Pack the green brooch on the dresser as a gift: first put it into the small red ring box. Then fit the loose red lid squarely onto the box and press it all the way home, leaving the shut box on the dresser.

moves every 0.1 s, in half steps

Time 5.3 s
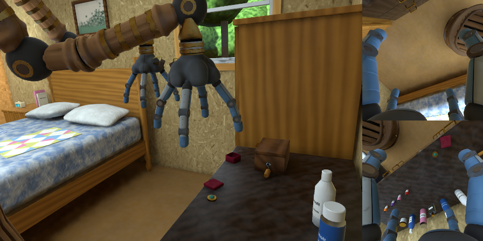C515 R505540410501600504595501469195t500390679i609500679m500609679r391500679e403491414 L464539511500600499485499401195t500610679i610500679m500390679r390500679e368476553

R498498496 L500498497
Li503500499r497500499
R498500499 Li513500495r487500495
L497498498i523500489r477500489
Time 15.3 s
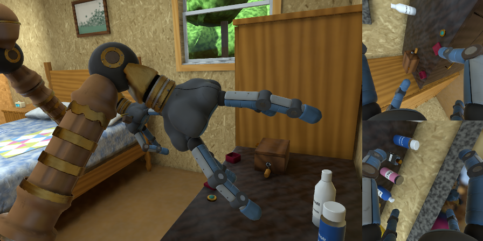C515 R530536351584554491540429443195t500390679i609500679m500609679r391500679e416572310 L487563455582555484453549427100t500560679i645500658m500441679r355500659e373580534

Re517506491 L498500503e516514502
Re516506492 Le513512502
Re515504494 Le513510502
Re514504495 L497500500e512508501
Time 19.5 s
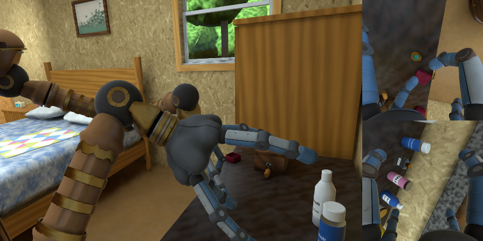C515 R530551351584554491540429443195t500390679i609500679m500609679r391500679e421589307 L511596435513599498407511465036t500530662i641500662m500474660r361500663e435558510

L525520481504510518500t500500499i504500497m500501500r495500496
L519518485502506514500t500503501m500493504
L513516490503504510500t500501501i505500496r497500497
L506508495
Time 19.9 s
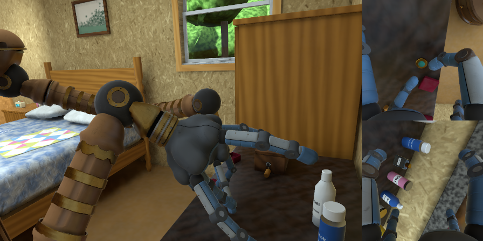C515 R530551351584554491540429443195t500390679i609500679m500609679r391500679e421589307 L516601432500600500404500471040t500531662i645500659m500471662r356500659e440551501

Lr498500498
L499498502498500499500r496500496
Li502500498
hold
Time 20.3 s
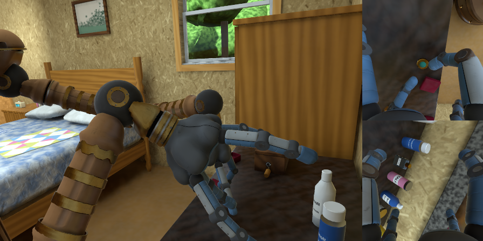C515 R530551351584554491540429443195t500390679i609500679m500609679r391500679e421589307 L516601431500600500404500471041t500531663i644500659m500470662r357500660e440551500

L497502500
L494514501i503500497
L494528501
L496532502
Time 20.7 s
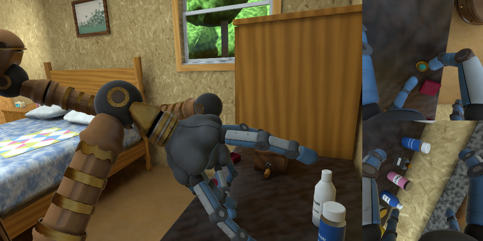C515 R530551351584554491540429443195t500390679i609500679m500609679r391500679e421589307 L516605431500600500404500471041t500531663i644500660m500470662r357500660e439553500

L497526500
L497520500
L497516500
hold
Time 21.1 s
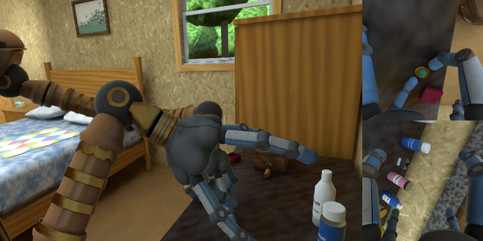C515 R530551351584554491540429443195t500390679i609500679m500609679r391500679e421589307 L516610431500600500404500471041t500531663i644500660m500470662r357500660e438556500

L499500502
L499498502
hold
Lt500497500i502500498m500502500r497500497
Lt500495500m500504500
Lt500495500m500504500
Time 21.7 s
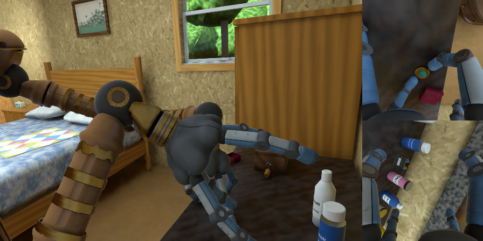C515 R530551351584554491540429443195t500390679i609500679m500609679r391500679e421589307 L516610431500600500404500471037t500528663i643500660m500471662r358500661e438556500

Lt500495500m500504500
Lt500496500m500505500
Lt500496500
Lt500500499m500501500
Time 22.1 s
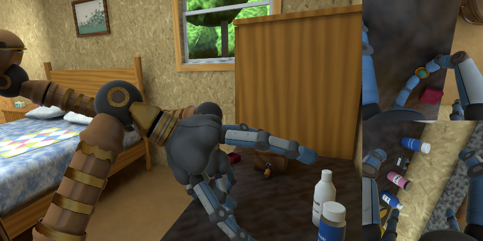C515 R530551351584554491540429443195t500390679i609500679m500609679r391500679e421589307 L516610431500600500404500471028t500523663i643500661m500475663r358500661e438556500

Lt500499498i502500499m500503497r498500498
L497498500t500498498i497500502m500504497r502500502
L497490500t500497498i494500505m500504497r505500504
L497480500t500497499i492500506m500503499r506500505
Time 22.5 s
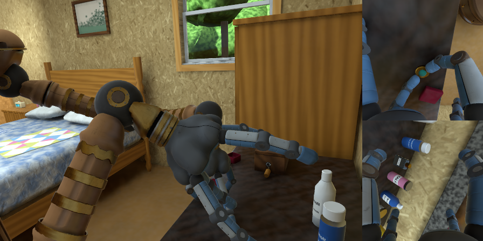C515 R530551351584554491540429443195t500390679i609500679m500609679r391500679e421589307 L516609431500600500404500471026t500522662i639500663m500477661r362500664e438556500

L497476500i492500506r506500504
L498474503i493500505r505500504
L498474503i493500505m500504498r504500503
L497478500t500498499i494500504r505500503e508482499
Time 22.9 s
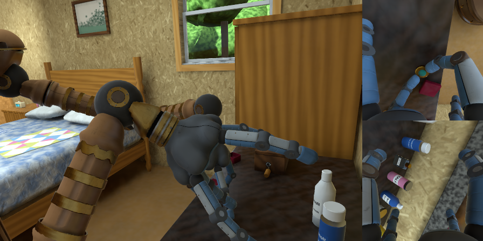C515 R530551351584554491540429443195t500390679i609500679m500609679r391500679e421589307 L516604431500600500404500471025t500522662i630500670m500477662r368500669e439554500

L497486500r501500501
Lr501500500
Li498500501r502500501
Lr502500501
L499496502r504500502
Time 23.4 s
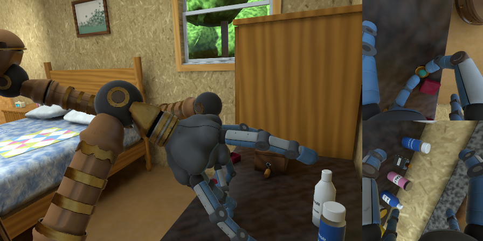C515 R530551351584554491540429443195t500390679i609500679m500609679r391500679e421589307 L516603431500600500404500471025t500522662i626500672m500477662r371500671e440552501

L503488512i498500501
L511478528r504500502
L519474547500502500500r504500502
L526474562
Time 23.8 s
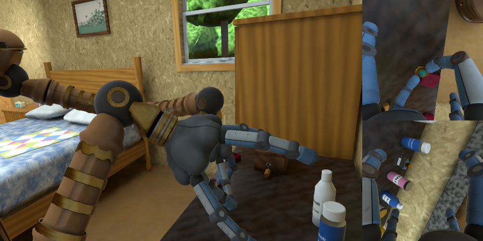C515 R530551351584554491540429443195t500390679i609500679m500609679r391500679e421589307 L518599437500600500404500471025t500522662i624500673m500477662r376500673e440550503

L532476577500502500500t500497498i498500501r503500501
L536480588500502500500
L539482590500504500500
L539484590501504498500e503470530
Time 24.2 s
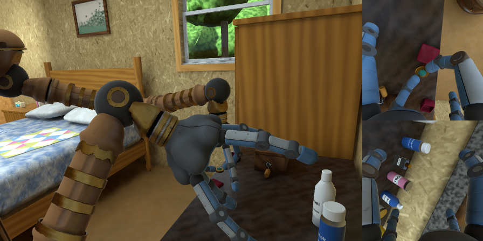C515 R530551351584554491540429443195t500390679i609500679m500609679r391500679e421589307 L526595455499600500404499474025t500522662i623500674m500477662r379500674e440546510

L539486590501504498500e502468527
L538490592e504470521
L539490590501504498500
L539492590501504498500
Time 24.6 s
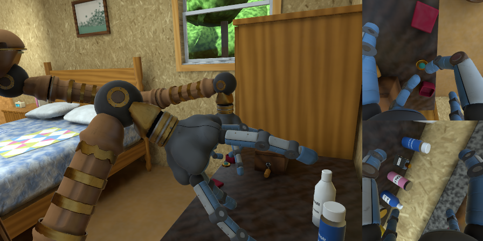C515 R530551351584554491540429443195t500390679i609500679m500609679r391500679e421589307 L535593475500600500403500477020t500520661i623500674m500479661r379500674e441539516

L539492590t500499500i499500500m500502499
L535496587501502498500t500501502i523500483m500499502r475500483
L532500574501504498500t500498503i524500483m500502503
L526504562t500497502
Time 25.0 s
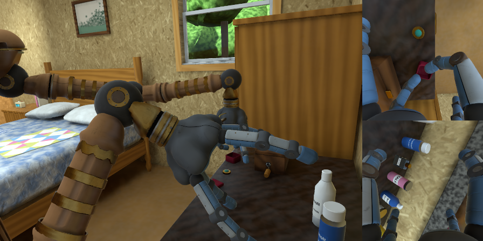C515 R530551351584554491540429443195t500390679i609500679m500609679r391500679e421589307 L544593494499600500402499479019t500519662i640500663m500480662r360500663e442533516

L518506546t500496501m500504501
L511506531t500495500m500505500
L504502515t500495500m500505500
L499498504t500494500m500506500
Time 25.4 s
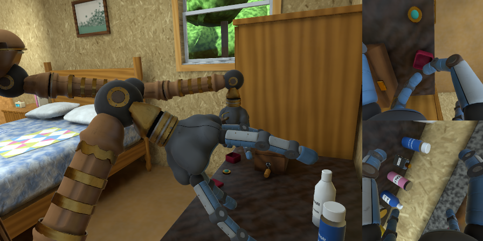C515 R530551351584554491540429443195t500390679i609500679m500609679r391500679e421589307 L547594501499600500402499479008t500513663i646500658m500485663r354500658e444530514

Lt500495500m500506500
Lm500503500
L490500493500498500500t500508499m500493499
L483504477t500515499m500487499
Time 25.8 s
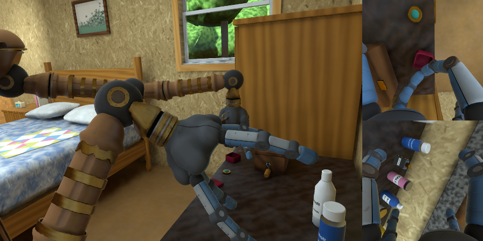C515 R530551351584554491540429443195t500390679i609500679m500609679r391500679e421589307 L547594500500600500402500479002t500510663i646500658m500488663r354500657e443530515

L474506458500494500500t500516499m500483500
L468506443498490499500t500514500m500485500
L466504436498486499500
L464504432499484502500
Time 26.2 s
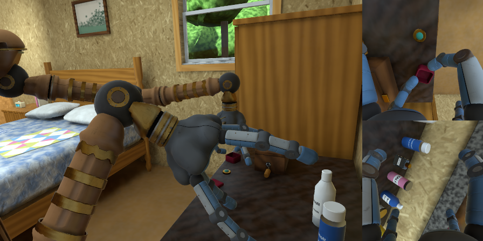C515 R530551351584554491540429443195t500390679i609500679m500609679r391500679e421589307 L541596489501600500404501472039t500529662i646500657m500471662r354500657e441538517

L464508435499486502500m500499501
L470514447499490502500
L478518463499494502500
L485518476499496502500e498510489
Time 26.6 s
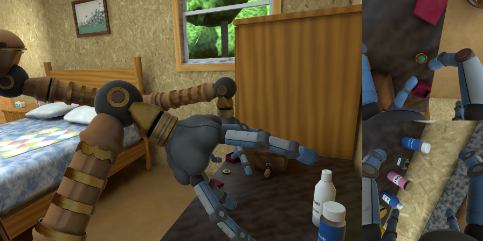C515 R530551351584554491540429443195t500390679i609500679m500609679r391500679e421589307 L535599477500600500407500464042t500531662i646500657m500469663r354500657e439544515

L491514488e499502494
L495506496
L497500500498500499500
L496498502
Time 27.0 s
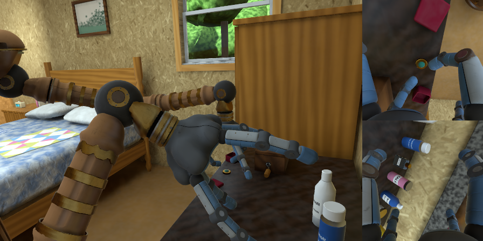C515 R530551351584554491540429443195t500390679i609500679m500609679r391500679e421589306 L535601475500600500407500463041t500531662i646500657m500469663r354500657e439545515

hold
hold
hold
L500514497
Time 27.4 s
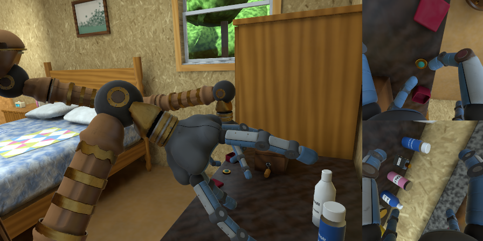C515 R530551351584554491540429443195t500390679i609500679m500609679r391500679e421589306 L535601475500600500407500463041t500531662i646500657m500469663r354500657e439545516

L501530496
L500534497
L499528502
L498522503
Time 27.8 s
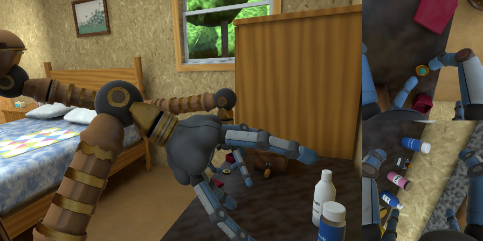C515 R530551351584554491540429443195t500390679i609500679m500609679r391500679e421589306 L535609474500600500407500463041t500531662i646500657m500469663r354500657e438548514

L497516500500500500500
L497508500
hold
hold
Lt500497501m500503500
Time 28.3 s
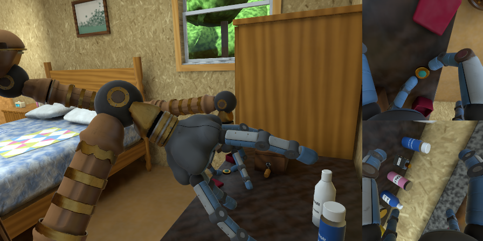C515 R530551351584554491540429443195t500390679i609500679m500609679r391500679e421589306 L535610474500600500407500463041t500531662i646500657m500470663r354500657e438549513

L497498500t500495501m500505500
Lt500495500m500505500
Lt500495500m500505500
Lt500495500m500505500
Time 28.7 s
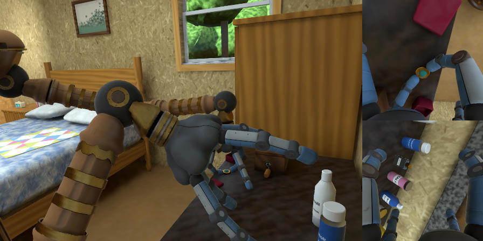C515 R530551351584554491540429443195t500390679i609500679m500609679r391500679e421589306 L535610474500600500407500463029t500524663i646500657m500475663r354500657e438549513

Lt500495500m500505500
Lt500499498i499500501m500502498r500500501
Lt500498497i494500505m500505496r504500504
Li493500506r508500506
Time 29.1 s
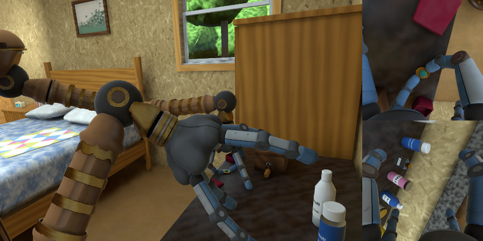C515 R530551351584554491540429443195t500390679i609500679m500609679r391500679e421589306 L535610474500600500407500463026t500523662i643500660m500477662r356500659e438549513

L497490500t500497498i492500506m500505497r508500506
L497480500t500498500i492500506m500503499r508500506
L499474502i492500506r507500505
L498474503i493500505m500502499
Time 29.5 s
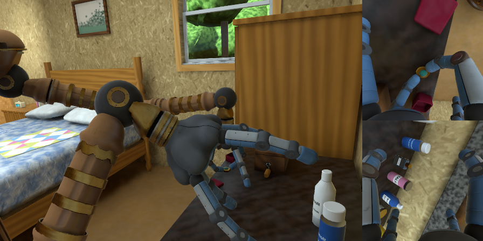C515 R530551351584554491540429443195t500390679i609500679m500609679r391500679e421589306 L535606474500600500407500463025t500522663i633500668m500478662r366500667e439548514

L496474502i496500502m500503499r504500503
L497476500
L497484500
hold
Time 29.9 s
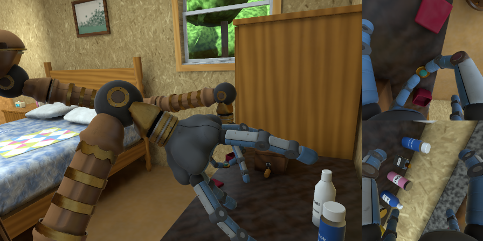C515 R530551351584554491540429443195t500390679i609500679m500609679r391500679e421589306 L535603474500600500407500463025t500522663i630500669m500478663r369500669e439546514

L499498502t500497498
Lr501500500
L498496503i499500501m500504498r501500501
L501484508500502500500r501500501
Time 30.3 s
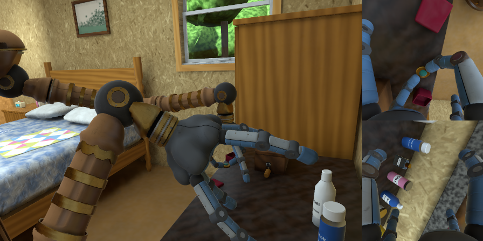C515 R530551351584554491540429443195t500390679i609500679m500609679r391500679e421589306 L535602475500600500407500463025t500522663i630500669m500477663r370500669e439546514

L505472519500504500500r502500501
L512464537500506500500i498500501e511464506
L520464553500510500500i498500501r502500501
L528468569500514500500i498500502m500505497r501500501
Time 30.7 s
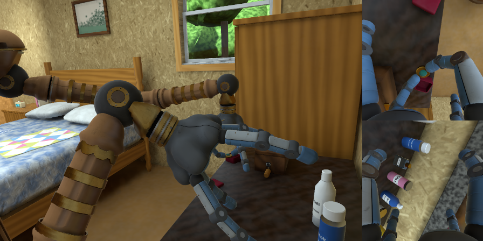C515 R530551351584554491540429443195t500390679i609500679m500609679r391500679e421589306 L539595484499600500405499469025t500522663i628500670m500477663r372500671e441540516

L530476576501516498500t500497498i497500502r503500502
L530484570501514498500t500496498i496500503m500506497r504500502
L524494558501510498500i496500502r504500502
L515504544501506498500i496500502r503500502
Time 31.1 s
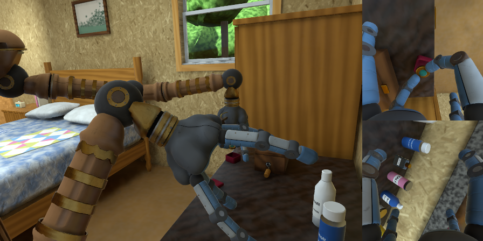C515 R530551351584554491540429443195t500390679i609500679m500609679r391500679e421589306 L545593498499600500402499478025t500522663i624500673m500478664r376500673e443532516

L510508530
L504506515
hold
hold
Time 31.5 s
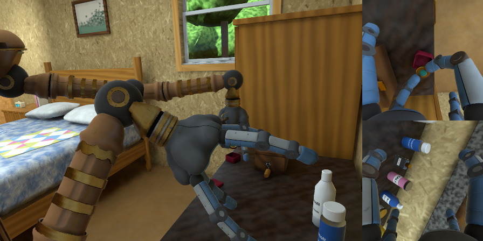C515 R530551351584554491540429443195t500390679i609500679m500609679r391500679e421589306 L547594501500600500402500479025t500522663i622500674m500478664r377500674e443531515

hold
hold
L494498501500502500500
hold
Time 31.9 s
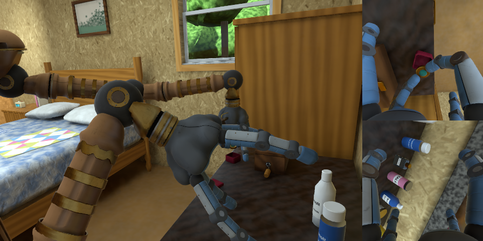C515 R530551351584554491540429443195t500390679i609500679m500609679r391500679e421589306 L547594501500600500402500479025t500522663i622500674m500478664r378500674e443531515

hold
hold
L497514500
L498530499
L497534500
